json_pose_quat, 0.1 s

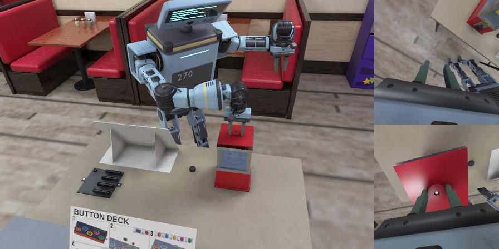R 539 -53 295, 0 0 -100, -70 -72 0, 43. L 377 370 429, 15 -8 -99, -43 -90 1, 36. Base. Camera 1305 -739 1074, -71 40 -58, 52 85 -5
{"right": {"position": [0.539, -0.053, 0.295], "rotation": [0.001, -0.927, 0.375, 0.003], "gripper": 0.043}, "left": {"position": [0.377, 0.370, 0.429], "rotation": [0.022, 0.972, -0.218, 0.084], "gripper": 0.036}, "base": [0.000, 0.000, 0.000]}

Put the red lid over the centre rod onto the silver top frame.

{"right": {"position": [0.539, -0.053, 0.293], "gripper": 0.033}}
